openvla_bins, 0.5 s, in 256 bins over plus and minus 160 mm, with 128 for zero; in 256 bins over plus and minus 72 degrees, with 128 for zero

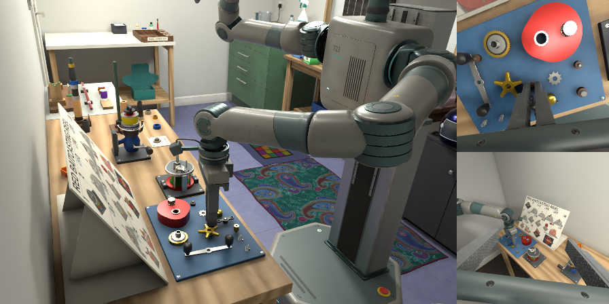R -36 -485 1142, -30 75 -59, -91 -3 42, 128. L -42 165 919, -5 90 44, -23 -44 87, 8. Base. Camera 575, 5 -89 -45

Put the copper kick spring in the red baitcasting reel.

128 128 128 128 128 128 255 115 77 126 127 152 140 15 128 128 128
